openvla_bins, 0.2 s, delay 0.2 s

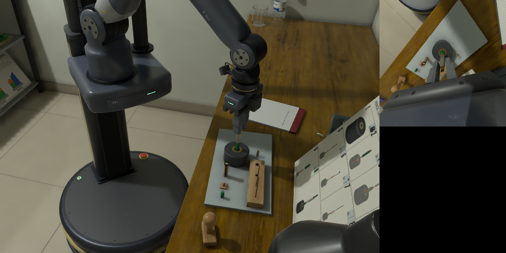R 137 2 956, 0 79 61, 65 -46 60, 18. Base. Camera 716, 1 -79 -61

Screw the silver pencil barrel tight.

127 128 128 127 62 77 41 128 128 128
